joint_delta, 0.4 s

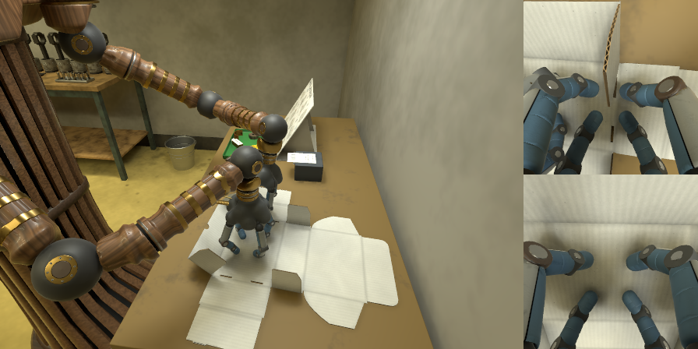R joints 22 49 -72 90 47 -104 12, 666 -13 18, -1 -1 -100, 71 70 -1, 62, tips 0 -43 177, 39 1 176, -1 38 176, -40 0 176. L joints 37 55 -79 92 69 -101 6, 651 115 47, -19 -14 -97, -72 70 4, 39, tips 0 30 179, 34 0 179, 0 -29 179, -30 0 179. Torso joints 344. Base. Camera 831 -591 659, -18 82 -55, 98 21 -1

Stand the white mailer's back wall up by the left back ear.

R505491492497491515494511t500497502i506499502m501507503r495499502 L457588521436580497495501t500500500i495500500m500500500r501499500 T498 B500500500
